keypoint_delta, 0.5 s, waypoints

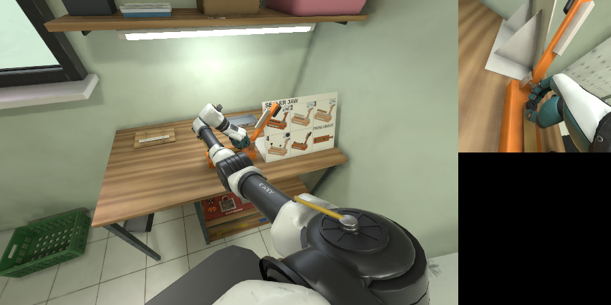R 63 566 578, 15 99 -2, 98 -15 -10, 20, tips 15 29 124, 24 64 125, 6 64 125, -10 41 64, -21 39 57. Base. Head -34 45. Camera 1449, 1 73 68, 100 -2 0

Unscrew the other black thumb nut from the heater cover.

R503499489514498507479503534t502519494i499489497m499492497r500500496l501500497 B500500500 E501500
